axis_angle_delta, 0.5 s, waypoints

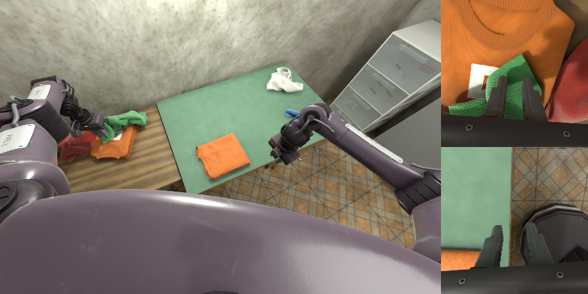R 443 -169 91, 8 0 -100, -75 -66 -6, 28. L 438 644 54, 0 0 -100, -28 96 0, 18. Base. Head 10 62. Camera 120 13 730, 46 8 -88, 17 -99 0

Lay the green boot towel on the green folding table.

left position: 0.4 0.5 -0.1; rotation: -0.07 0.22 -0.97 0.5; gripper: 7.9
base: 0.0 -0.1 0.0
